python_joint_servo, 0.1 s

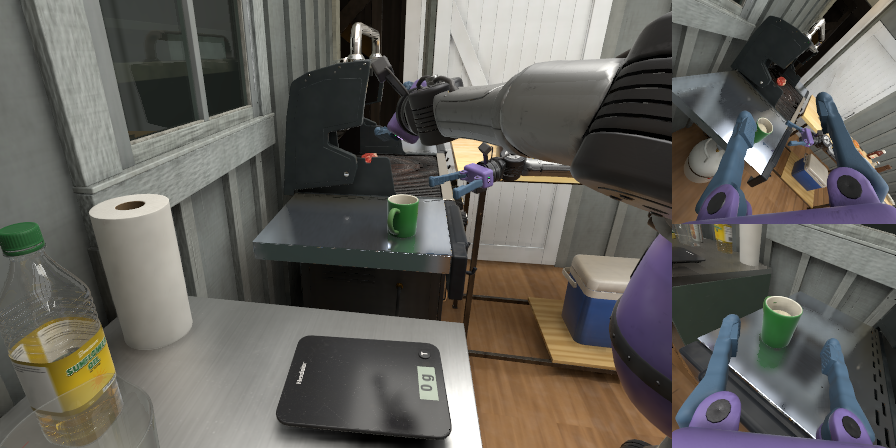R joints 67 24 -72 72 -44 32 -71, 631 31 104, 25 95 -19, 97 -26 0, 100. L joints 25 115 -18 128 41 0 128, 487 339 340, 88 -45 -12, -16 -55 82, 76. Torso joints 239. Camera -59 832 436, 77 -51 -39, -56 -83 -2
right.servo_j([1.166, 0.423, -1.264, 1.256, -0.762, 0.566, -1.246])
right.gripper.move(0.100)
left.servo_j([0.434, 2.013, -0.314, 2.231, 0.722, 0.000, 2.235])
left.gripper.move(0.076)
torso.move(0.239)

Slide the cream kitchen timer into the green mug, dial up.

finish()
